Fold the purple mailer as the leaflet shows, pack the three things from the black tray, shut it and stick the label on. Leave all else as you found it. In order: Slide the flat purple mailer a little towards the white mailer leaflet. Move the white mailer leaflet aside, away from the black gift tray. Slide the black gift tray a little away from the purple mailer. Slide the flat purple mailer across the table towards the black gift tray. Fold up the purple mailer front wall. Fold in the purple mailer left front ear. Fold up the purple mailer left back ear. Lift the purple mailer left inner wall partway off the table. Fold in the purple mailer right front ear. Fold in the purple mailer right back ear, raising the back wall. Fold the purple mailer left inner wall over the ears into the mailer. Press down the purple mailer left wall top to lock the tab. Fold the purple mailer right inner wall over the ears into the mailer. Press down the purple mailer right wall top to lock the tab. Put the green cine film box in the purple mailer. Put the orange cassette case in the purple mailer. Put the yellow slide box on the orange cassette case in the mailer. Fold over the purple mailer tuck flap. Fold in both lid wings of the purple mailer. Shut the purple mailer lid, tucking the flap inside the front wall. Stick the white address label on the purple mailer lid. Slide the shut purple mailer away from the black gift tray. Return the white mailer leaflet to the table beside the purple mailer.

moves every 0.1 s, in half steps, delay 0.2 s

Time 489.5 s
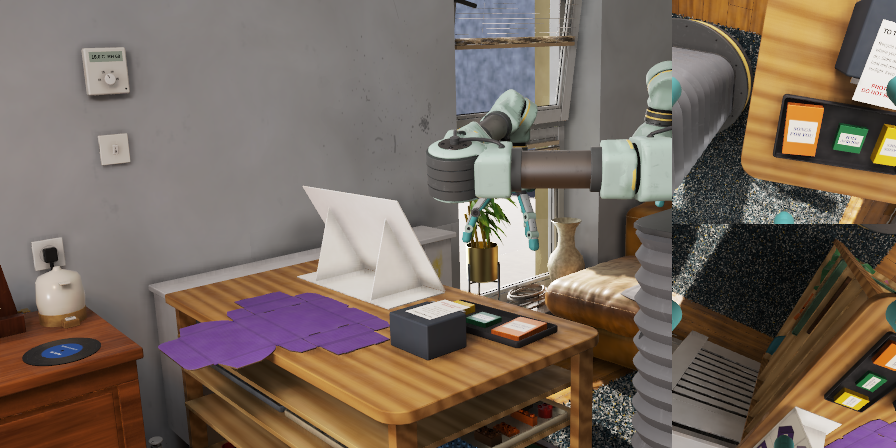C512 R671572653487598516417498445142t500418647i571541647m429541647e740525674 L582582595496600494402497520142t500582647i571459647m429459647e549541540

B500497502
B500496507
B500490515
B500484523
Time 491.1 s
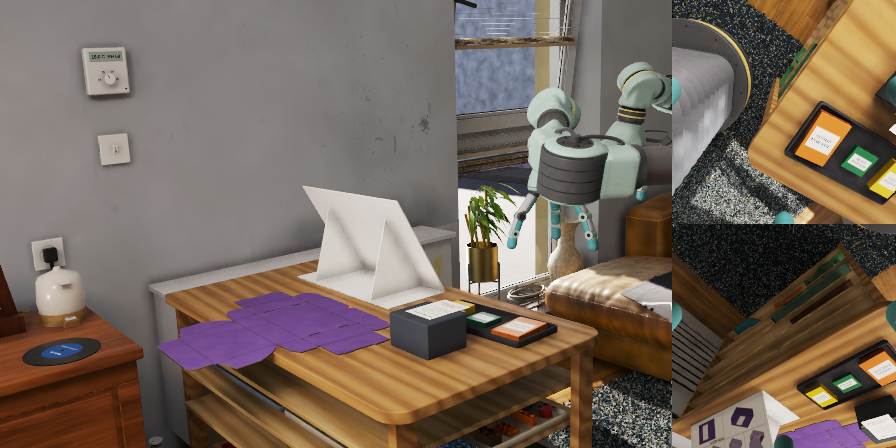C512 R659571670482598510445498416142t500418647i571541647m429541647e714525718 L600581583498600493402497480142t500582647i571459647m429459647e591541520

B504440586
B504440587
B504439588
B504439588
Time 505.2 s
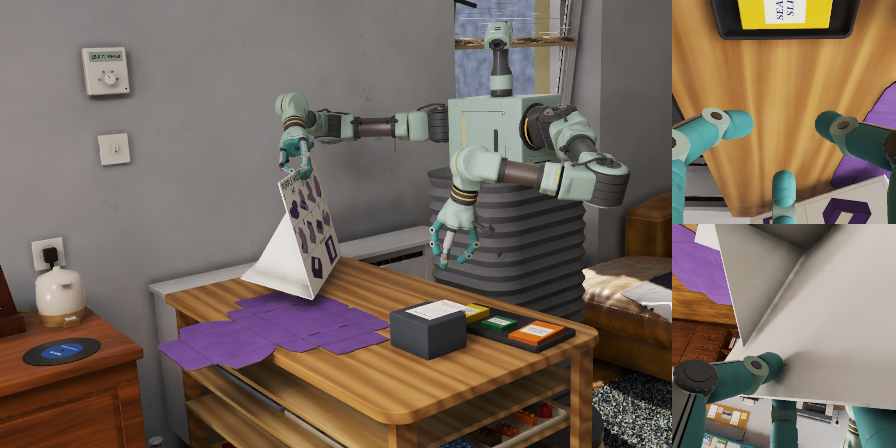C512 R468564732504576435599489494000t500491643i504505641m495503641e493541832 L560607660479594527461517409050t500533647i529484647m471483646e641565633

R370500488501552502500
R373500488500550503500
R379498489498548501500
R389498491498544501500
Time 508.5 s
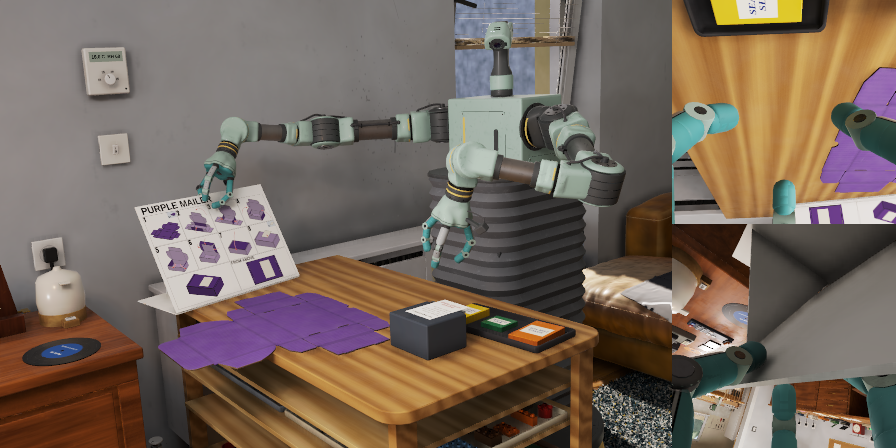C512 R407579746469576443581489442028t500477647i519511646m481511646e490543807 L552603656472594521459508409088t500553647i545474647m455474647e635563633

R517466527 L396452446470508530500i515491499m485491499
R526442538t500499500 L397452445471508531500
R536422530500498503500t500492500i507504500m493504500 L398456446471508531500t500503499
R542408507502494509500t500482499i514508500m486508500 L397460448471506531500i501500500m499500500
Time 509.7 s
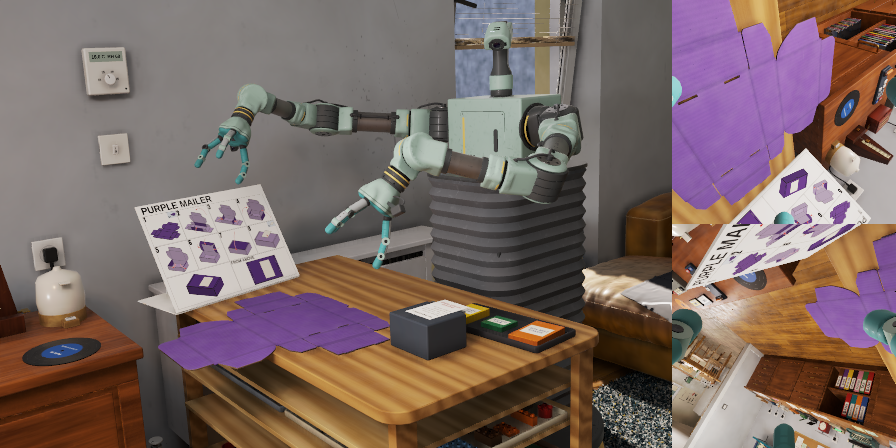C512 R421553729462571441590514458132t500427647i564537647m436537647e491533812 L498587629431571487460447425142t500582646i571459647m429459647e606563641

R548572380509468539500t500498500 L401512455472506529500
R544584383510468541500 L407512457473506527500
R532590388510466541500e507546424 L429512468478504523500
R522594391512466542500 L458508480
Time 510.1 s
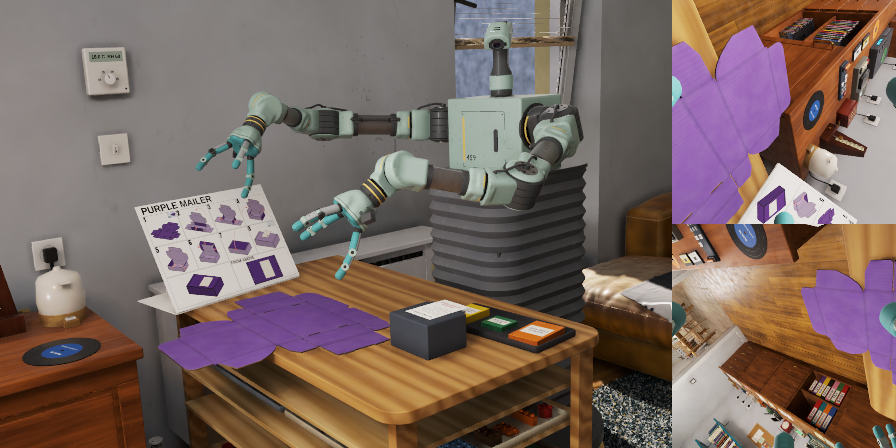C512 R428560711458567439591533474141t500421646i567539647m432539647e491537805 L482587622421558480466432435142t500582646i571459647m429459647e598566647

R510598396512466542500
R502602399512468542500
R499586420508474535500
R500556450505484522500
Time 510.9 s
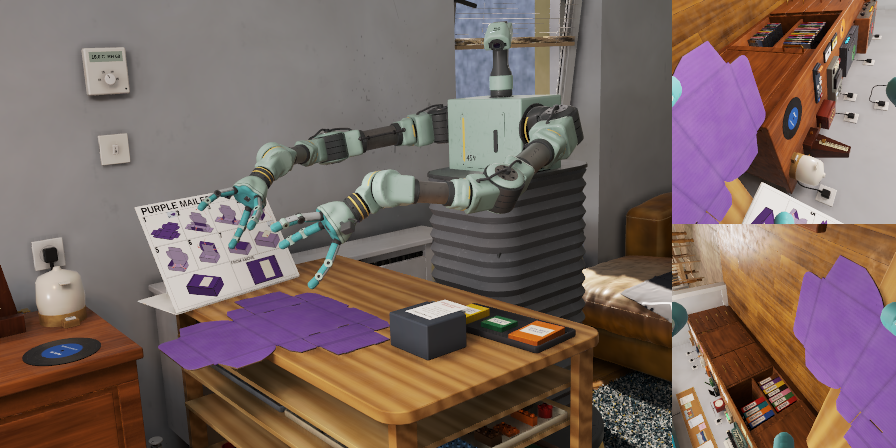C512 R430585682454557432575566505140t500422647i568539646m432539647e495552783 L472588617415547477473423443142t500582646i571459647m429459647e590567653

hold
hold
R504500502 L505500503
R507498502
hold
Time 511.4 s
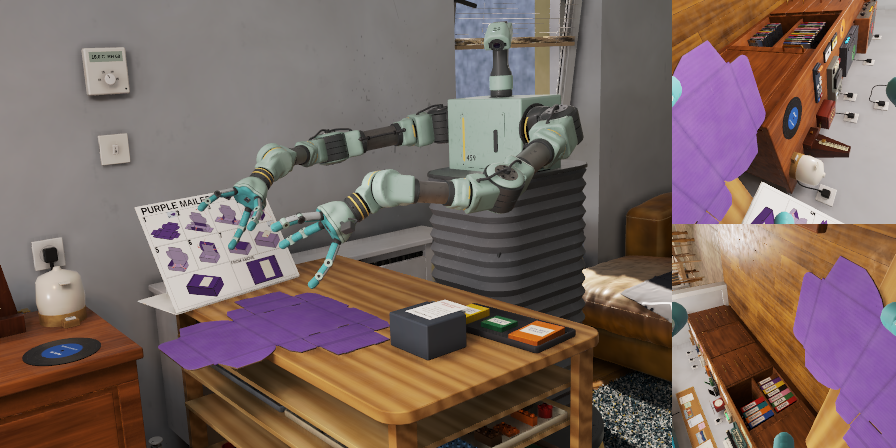C512 R430586682454557432575566505140t500422647i568539646m432539647e495552783 L472588617415547477473423443142t500582646i571459647m429459647e590567653

L505500503
hold
hold
R501516489502494506500
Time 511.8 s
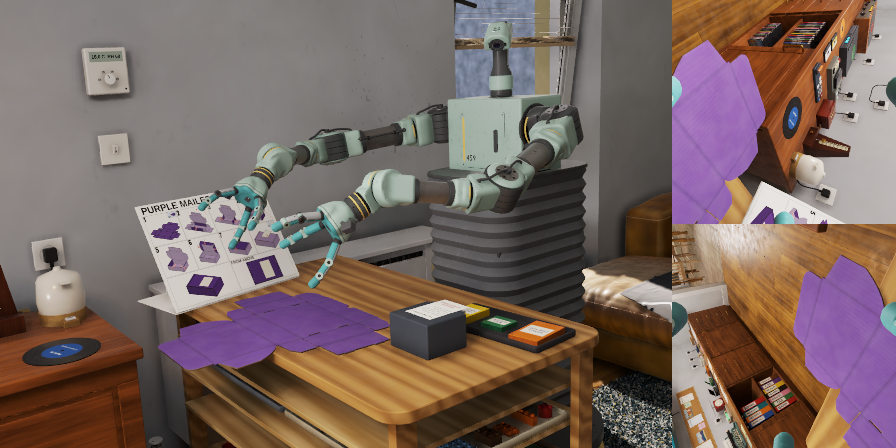C512 R430585682454557432575566505140t500422647i568539646m432539647e495552783 L473588618415547477473423443142t500582646i571459647m429459647e591568653

R502530477503490513500
R502530477
R503518487
hold
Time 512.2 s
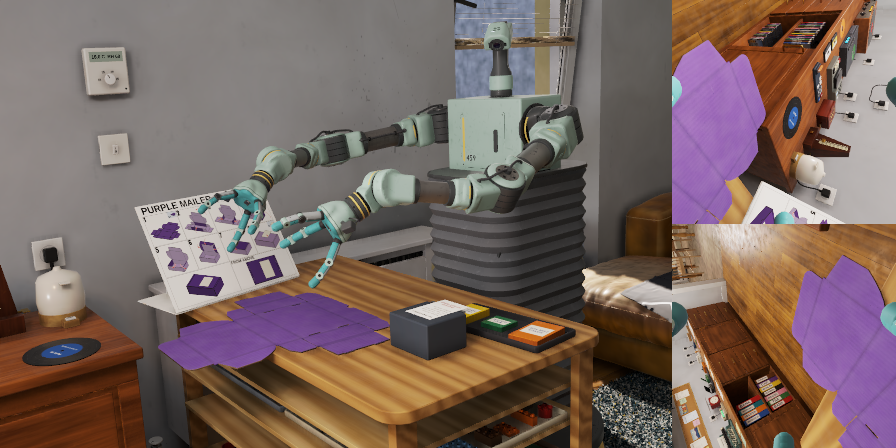C512 R430588680454556431572569509140t500422647i568539646m432539647e496553781 L473588618415547477473423443142t500582646i571459647m429459647e591568653

hold
hold
hold
hold
R504502502
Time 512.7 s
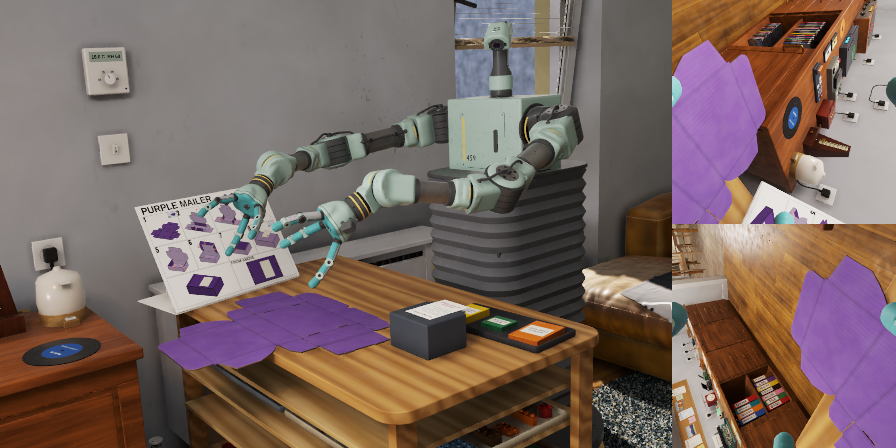C512 R430589678454556431571570509140t500422647i568539646m432539647e496555779 L473588617415547477473423443142t500582646i571459647m429459647e591568653

R504508502e505506488 L503508503e489504506
R505522503e504520489 L504522505e491518505
R505540503e504538489 L504542505e491536505
R505556503e504554489 L503558503e492548506
R504570502e505564488 L504570502e491558508
R504566502e505562488 L503566503e491556508
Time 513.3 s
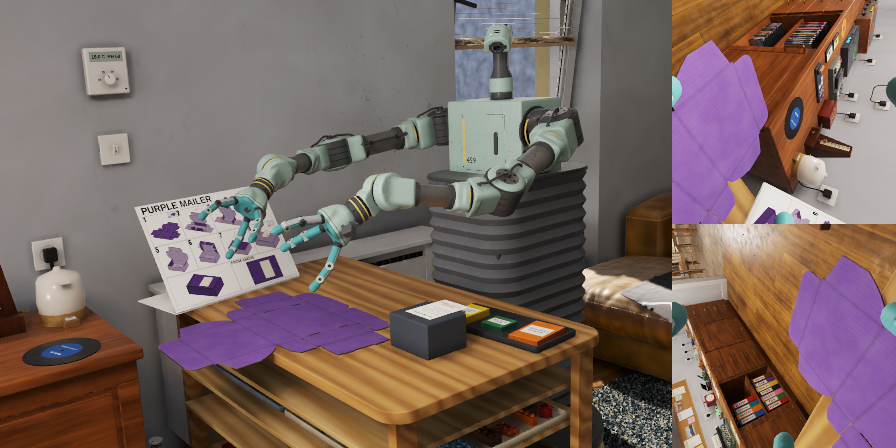C512 R430592678454556431571570510140t500422647i568539646m432539647e497557778 L473591618415547477473423443142t500582646i571459647m429459647e591570653

R504560502e504556489 L503558503e492552506
R505554503e502554490 L503552503e491550505
R505556503e502556490 L503554503e491552505
R505556503e502556490 L504556502e491552505
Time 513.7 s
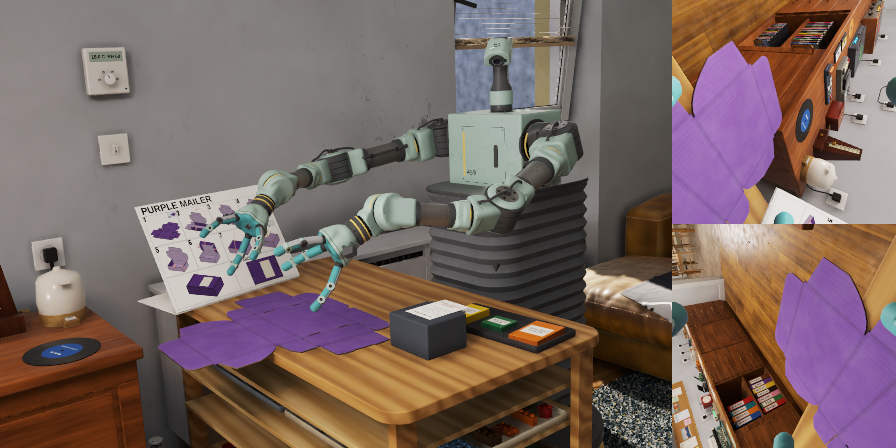C512 R430604678454556431571570510140t500422647i568539646m432539647e497569778 L473603618415547477473423443142t500582646i571459647m429459647e590582653

R504556502e504556489 L503556503e491552505
R504548502e502552490 L503548503e493548504
R504534502e502540490 L503536503e493538501
R505518503 Le494518502
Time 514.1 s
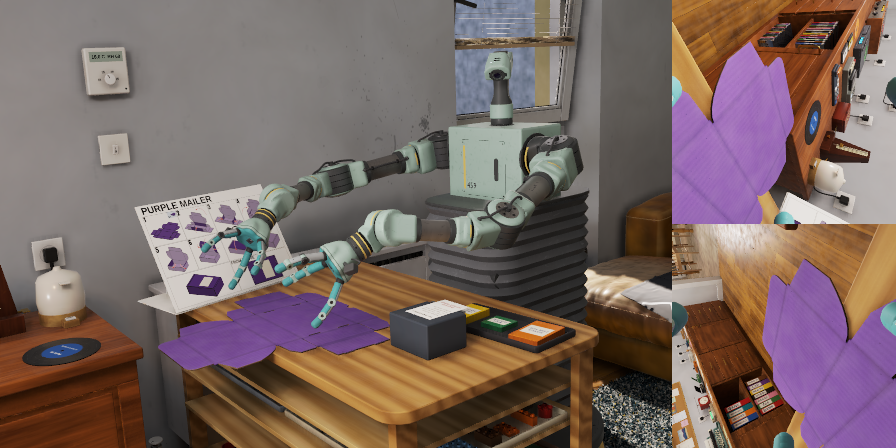C512 R430613678454556431571570510140t500422647i568539646m432539647e497579778 L473612617415547477473423443142t500582646i571459647m429459647e590592653

R504506505
hold
L505502503
hold
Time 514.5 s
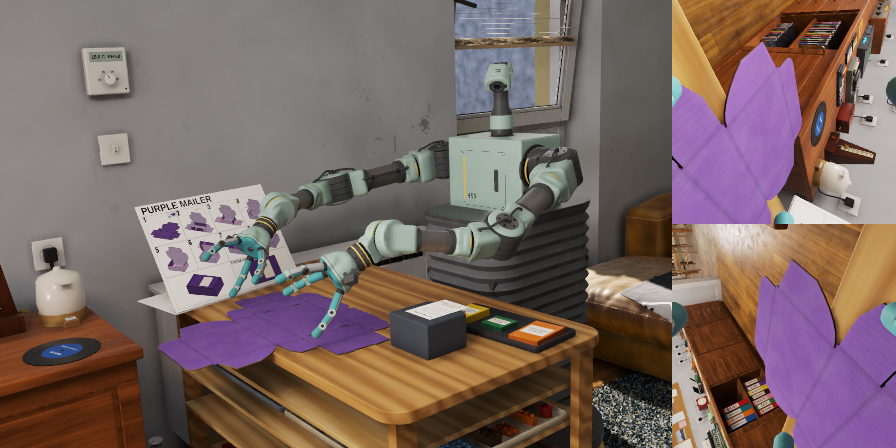C512 R430616678454556431570570509140t500422647i568539646m432539647e496581779 L473615618415547477473423443142t500582646i571459647m429459647e590594653

hold
R507528502 L504528505
R508552504 L504552507
R514560504 L506560513
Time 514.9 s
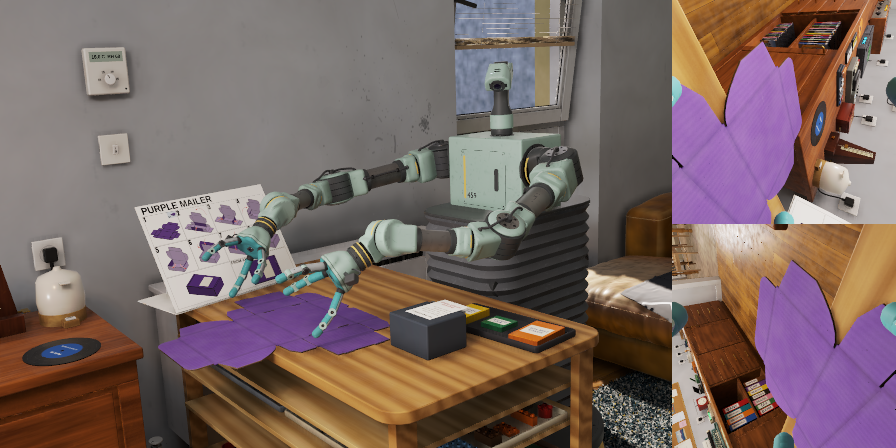C512 R430616678454556431571570509140t500422647i568539646m432539647e497582778 L473615618415547477473423443142t500582646i571459647m429459647e591595653

R521548503 L508546519
R525526502 L511528522
R528512505 L513512525
R532510517503498495500 L521508532505502496500
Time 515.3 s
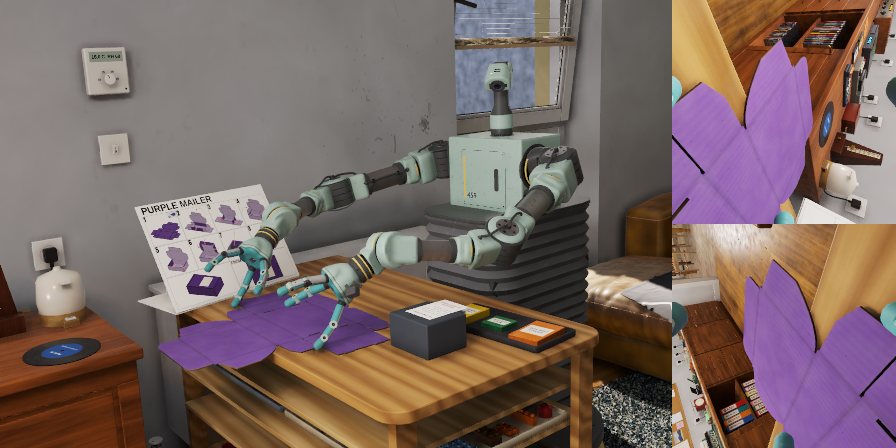C512 R431625678454556431570570509140t500422647i568538646m432539647e497586779 L473624619415547477473423443142t500582646i571460647m429459647e592600654

R537508532506496492500 L530506540508502491500i500497499
R541508544508496488500i501505499 L540506548511502485500i501495498
R545506551510496487500i503506499 L545504554513502484500
R550506557510496484500i503507499 L551504559514502483500i503493498
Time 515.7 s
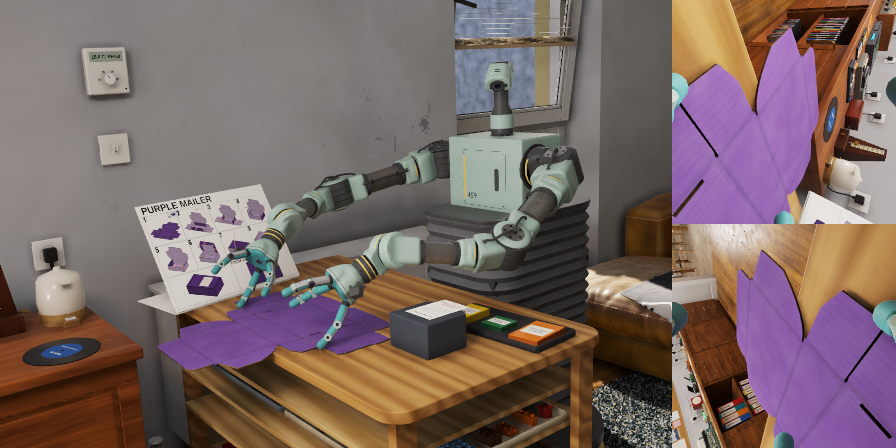C512 R436625681456558432572569512137t500422647i565535648m432539647e495586785 L477624624416550478470425442142t500582646i569463648m429459647e596602652

R555508563513496481500i505508498 L555506563515502480500
R559508568515494480500i505508497 L559506568515504480500i504493497
R562510568516494482500i506509497 L559508571515504477500i504492497
R563512570516494482500i507509496 L560510572515502477500
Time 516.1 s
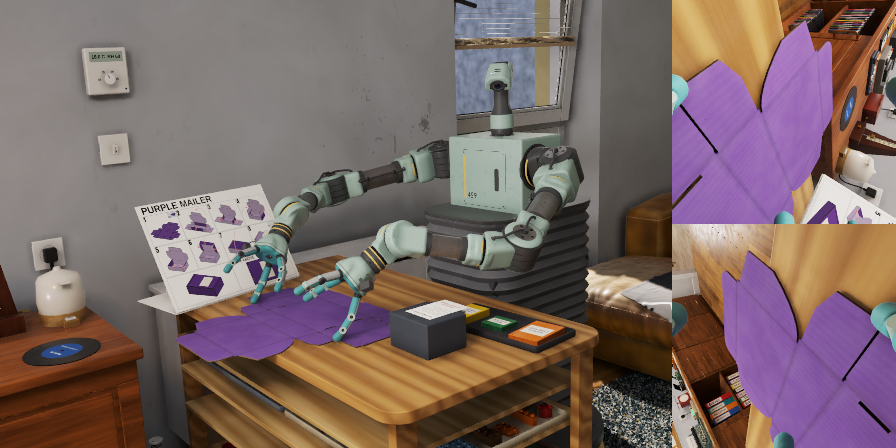C512 R444626690462565434576562517137t500422647i564536648m432539647e492583796 L485625633421559483463432437142t500582646i569462648m429459647e602601647

R565512569516496482500i507509496 L560510572515502477500i505491497
R566514570516496482500i508509496 L561512574515502477500
R566514570517496483500i508509496 L561512574515502477500i505491496
R566516570517496483500i508509496 L560514575514502476500
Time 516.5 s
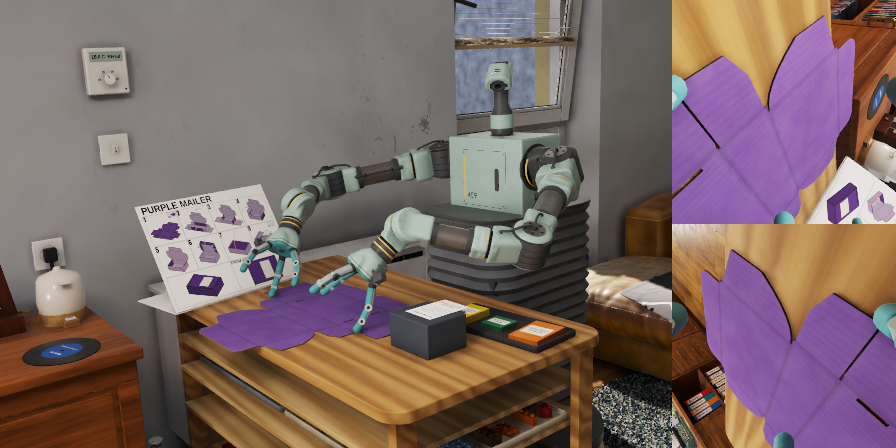C512 R454626701470573439581553525138t500422647i565537647m432539647e491580805 L494626645429569488454442433142t500582646i570461648m429459647e606599644

R567516572517498483500 L560516575514502476500i505491496
R567518572517498483500i508510496 L560516575512502474500i505491496
R570518572518498485500 L560518575512502474500
R570520572518498485500i508509496e501476538 L561518577511502475500i504491496
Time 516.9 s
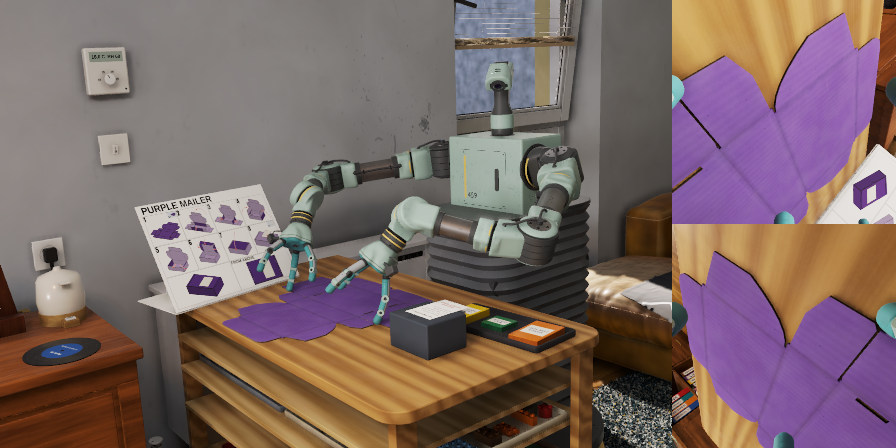C512 R463628710476580445584545530139t500422647i566538647m432539647e491578812 L503627655437578493447451431142t500582646i571460647m429459647e607596643

R570520575518500485500e502476540 L559518578511500475500i503492497
R568520573518500485500i507509496e503482541 L559518578509500477500
R566520573520500486500 L555518576509500477500
R562520565517500489500i506508496 L552518572506502479500i501495498
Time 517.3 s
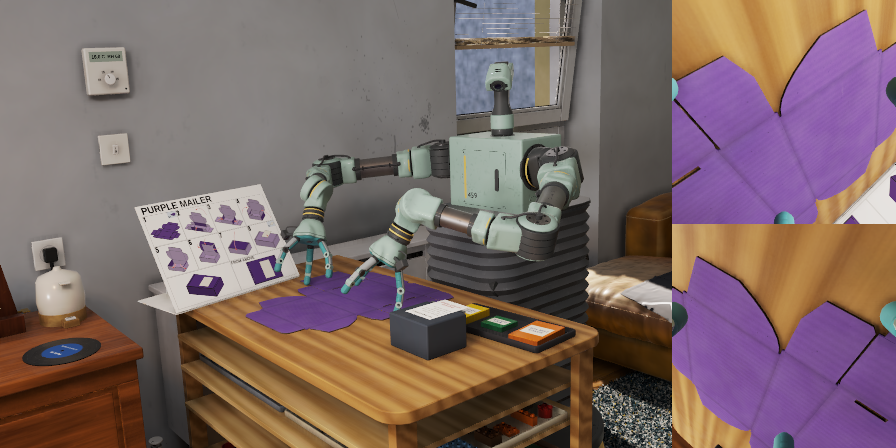C512 R475629723484587454587535536140t500422647i568539647m432539647e491573821 L514629669451587498439464429142t500582646i573457645m429459647e606593642

R555518561515500490500i505507496 L545516564506502482500i500495499
R549516553512500490500 L539514556504502483500i499497500
R540514545509500492500i503505497 L533512546504500486500i499498500
R526510531506500495500i502503499 L523508531i498499501
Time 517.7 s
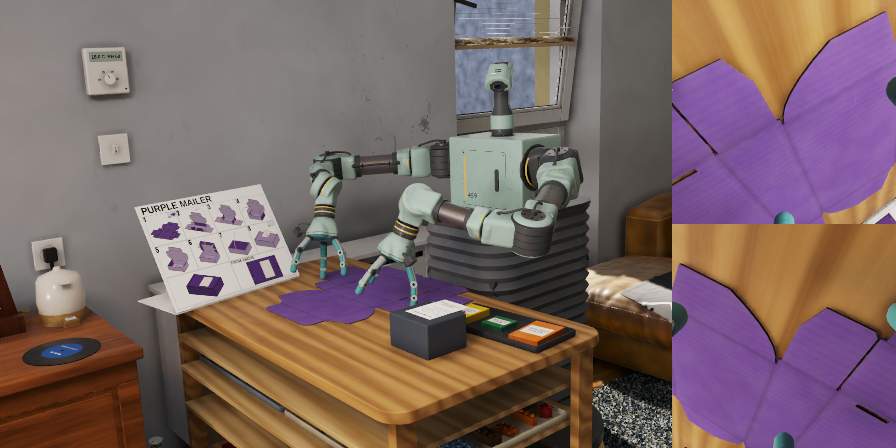C512 R484631733489592463588526539142t500422647i571543645m432539647e492572825 L523631680462592501435474429142t500582646i574455645m429459647e604592643

R511504517i500501500 L510502512i498500501
R498494507i499500500 L500490497i498500501
R490480503t500504500i494495502m503498500 L495478488t500495500i495504501m504502500
R487460500t500511500i487490502m510494500 L494458487t500487500i489509501m511506500
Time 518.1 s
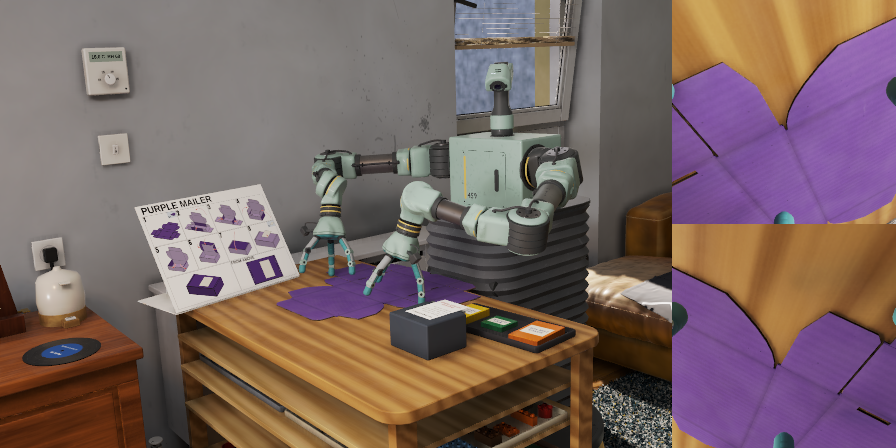C512 R488632738491594467589523540142t500422647i572544644m432539647e492572827 L526632684467594502434478428142t500582646i572456646m429459647e603591643

R490446500t500511500i487490502 L495446488t500488500m510506500
R494448499t500508500i488492501m509495500 L498448494t500491500i491507500m509505500
R498462501t500505499i489493500m509495499 L500462497t500494500i491506500m509505500
R500480500t500504500i490493500m509495500 L502480499i491506500m510506500
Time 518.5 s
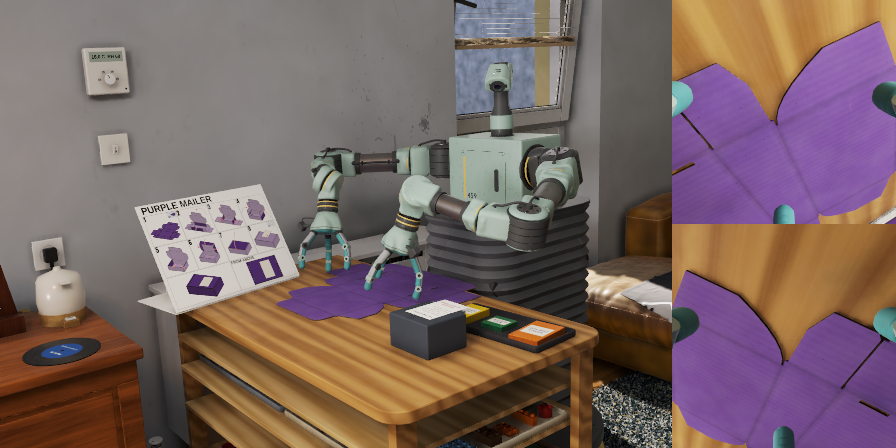C512 R486627738492594467589522540122t500431647i561536646m441534647e492569828 L525627682466594502434478428127t500571647i562463647m438464647e602588643

R503492500t500505500i490493500m510495500 Lt500495500i491506500m509506500
Rt500507500i489494500m511494500 Lt500494500i491506500m509506500
Rt500508500i489494500m510494500 Lt500493500i490505500m510506500
Rt500509500i489494500m510494500 Lt500492500i490505500m510505500
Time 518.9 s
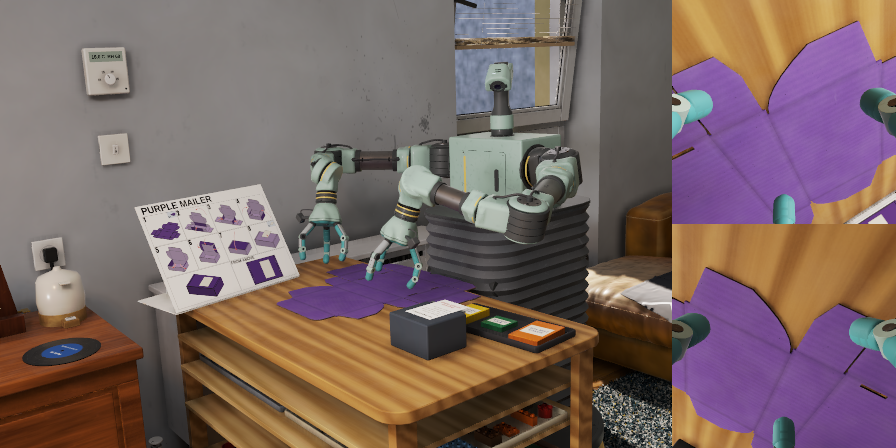C512 R485622738492594467589522540101t500438647i548528646m451528647e492567828 L525622682466594502434478428106t500564647i552470647m449471647e602584642

Rt500509500i491495500m510494500 Lt500492500i490505500m510505500
Rt500509500i496497500m504497500 Lt500491500i490506500m510505500
Rt500510500i497498500m504498500 Lt500492500i496503500m505503500
R502502499i499500500m501500500 L502502499t500491500i495503500m504503500
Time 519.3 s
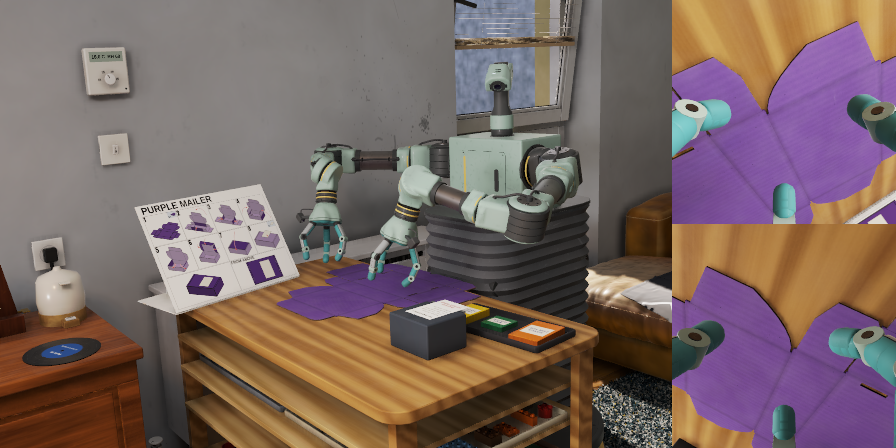C512 R486622738492594467589522540072t500450647i535520647m464521647e492567828 L525622682466594502434478428080t500553647i539477647m461478647e602584642

Rt500507499i488493497m512493497 Lt500492500i499501500m501501500
Rt500503500i499500500m501499500 Lt500493499i488507497m512507497
R502502499t500507499i492495498m508495498 Lt500497500i498501500m501500500
Rt500502500i505503501m496502501 Lt500494499i493504498m507504498
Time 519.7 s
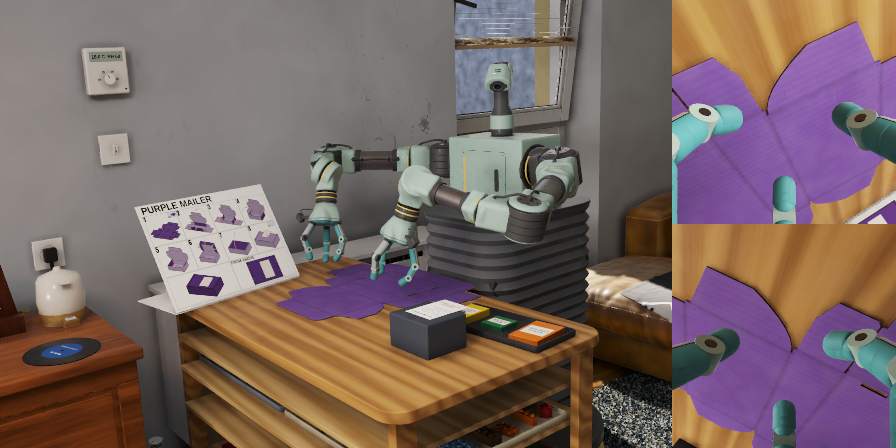C512 R485622738492594467589522540056t500459646i529517645m471517646e492567828 L525622682466594502434478428065t500543647i534480647m466481647e602584642

Ri504502501 Lt500497500i504498501m496497501
Rm495503501
B497499500
B487496500
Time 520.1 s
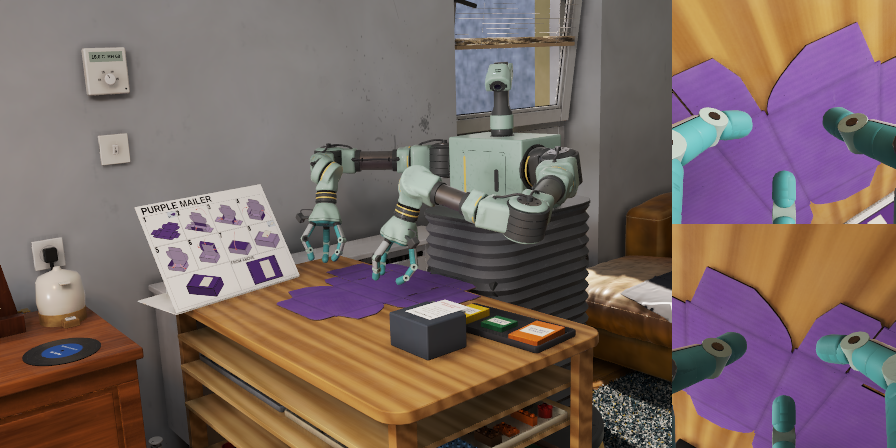C512 R485622738492594467589522540057t500462646i531518646m469518646e492567828 L525622681466594502434478428055t500538646i530483646m471483646e602584642

B472490500
R506496508 Lm499500500 B458485500
B448482500
B443481500
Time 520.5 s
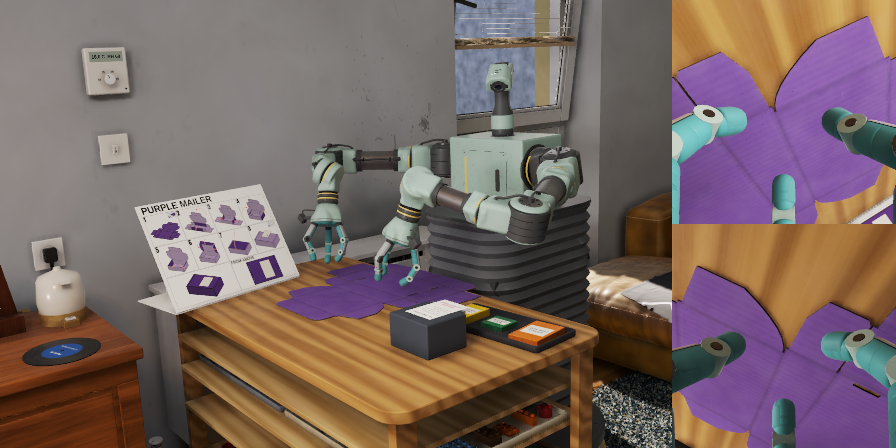C512 R489623743492594467589522540060t500462646i532519647m467519646e498567837 L529623687467594503434479428059t500538646i533481647m468481647e608584651

B443480500
B448482500
B457485500
B469489500
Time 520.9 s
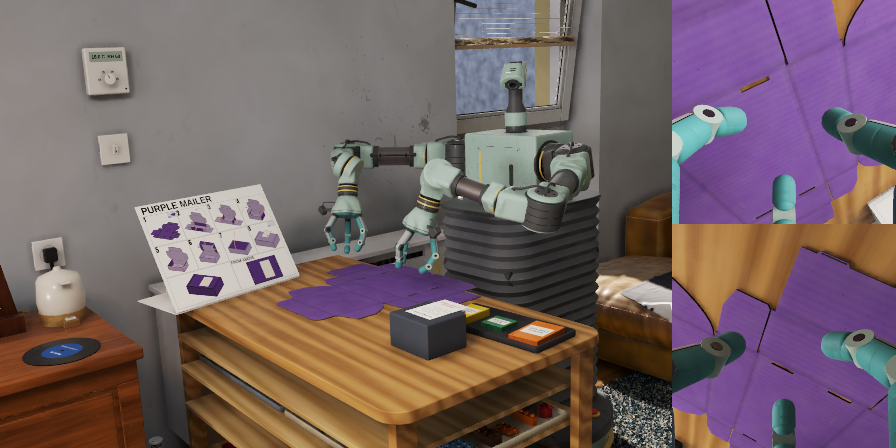C512 R504622765491594466589523540060t500462646i532519647m467519646e512567856 L544621708466594502434478428060t500538646i533481647m467481647e622584671

L499504496 B483494500
hold
hold
hold
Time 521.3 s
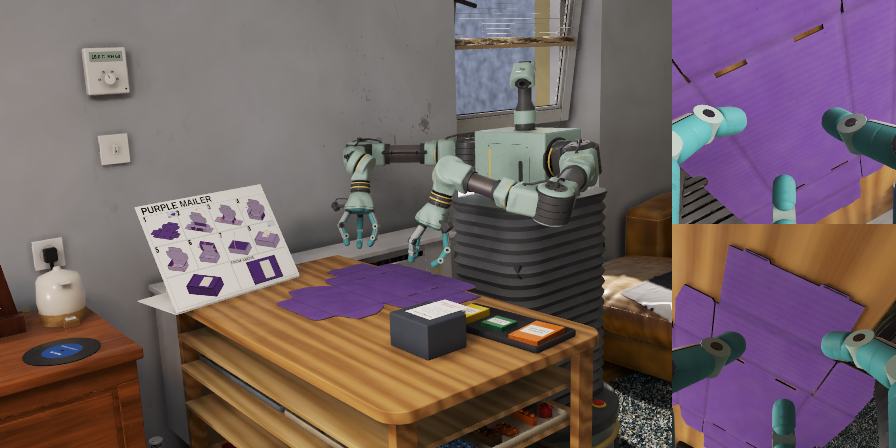C512 R511622775491594466589522540060t500462646i532519647m467519646e518567864 L551622718466594502434478428060t500538646i533481647m467481647e627584679

hold
hold
hold
hold
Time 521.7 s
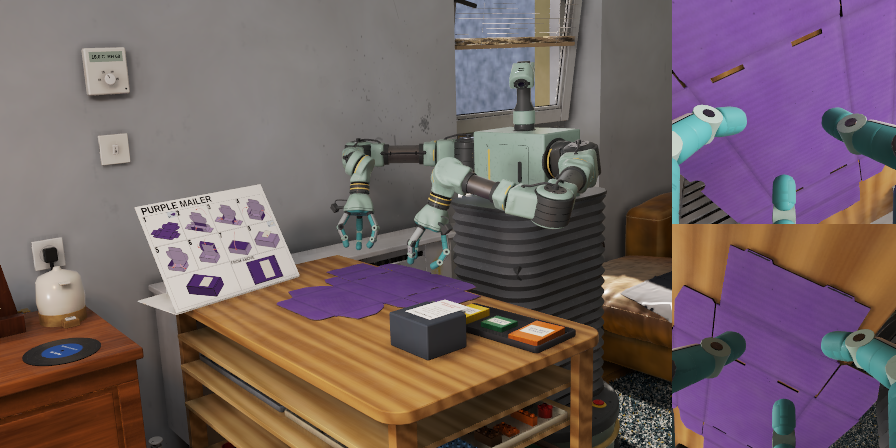C512 R510622773492594467589522540060t500462646i532519647m467519646e517567864 L550622717466594503434478428060t500538646i533481647m467481647e627584678

hold
hold
hold
R505502493t500499500i501501500m499501500 L510502502501500502500i499500500m501500500
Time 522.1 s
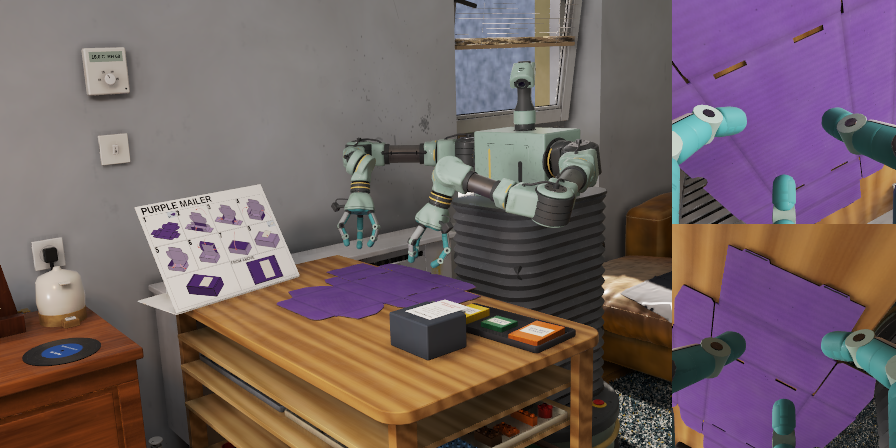C512 R511622774492594467589522540060t500462646i532519647m467519646e518567864 L550622718466594502434478428060t500538646i533481647m467481647e627584678

R518512459510494500500t500495500i505503500m495503500 L546506514506502508500t500498500i496502499m504502499
R530524418522490498500 L586510525513504513500t500490498i487508496m513508496
R544534383530486496500 L622514534517506517500t500497500i496502499m504503499
R549536368533484496500 L633516541519508520500t500501501i502499501m498499501
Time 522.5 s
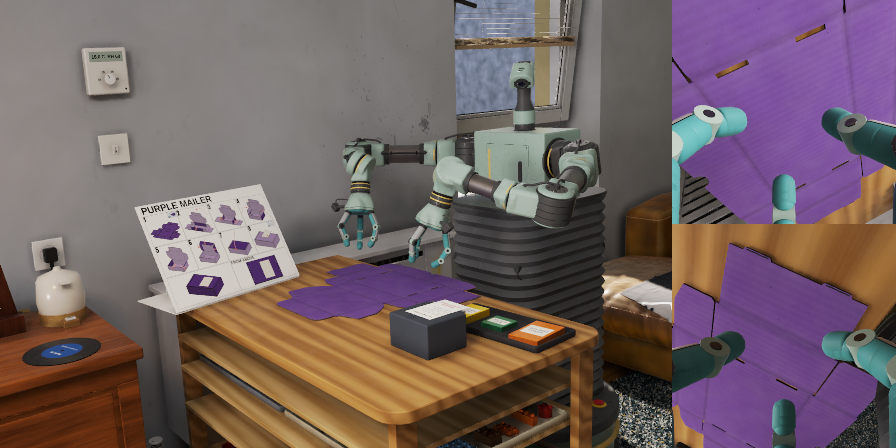C512 R512623771492595468589521542065t500459646i535520647m465520646e516566857 L553622719465593504434478428056t500537646i531482646m469482646e632587676

R551538367533484496500 L621522558519508520500i506496502
R549538371533484496500 L593526578519510520500
R545542385530486496500 L538530596521510519500
R537544404523488496500 L485534604521510519500m499499500
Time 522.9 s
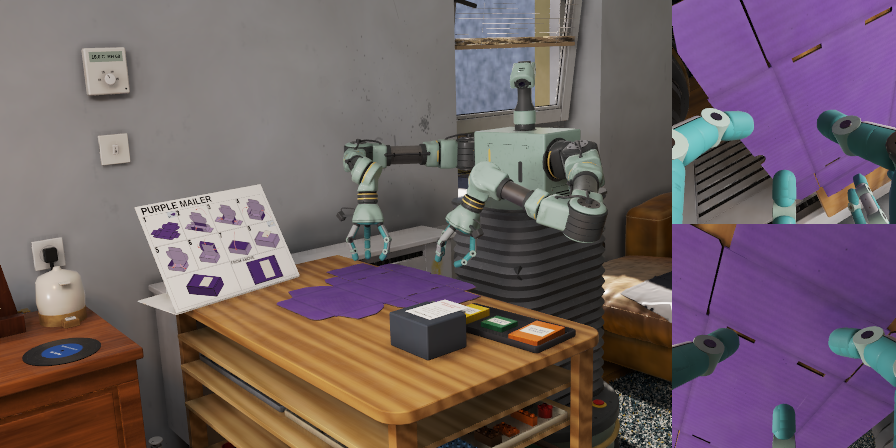C512 R518628753497599484585511551070t500457646i537521647m463522646e516565833 L571624725456589514434478428052t500535647i529483646m471484646e647594673

R524550438514492499500 L445546603521508519500
R511552470507496499500 L430556591519508520500
R504546492 L443558566516506516500
R501538502 L464550538510504512500
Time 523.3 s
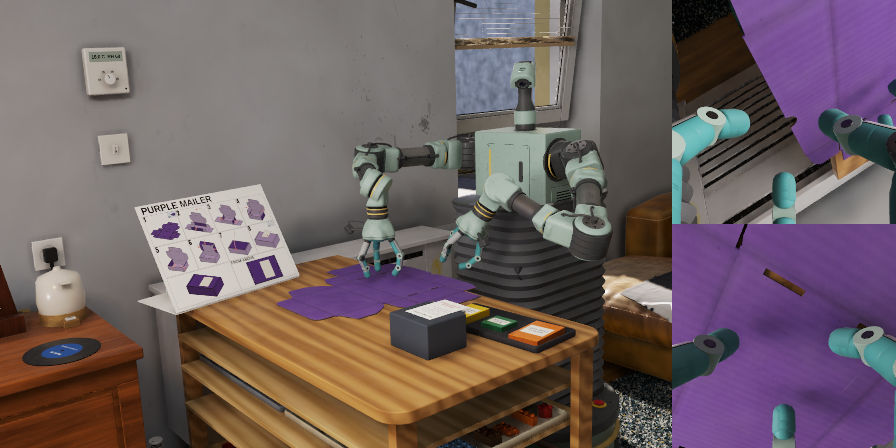C512 R524636736500600499581500558070t500457646i537522647m463522646e525568805 L571630742447580527432479430055t500535647i530482646m469482646e646610679

R503538503 L482534515
hold
Rt500500501i498500502m499500502
Rt500502500i496498501m502498501
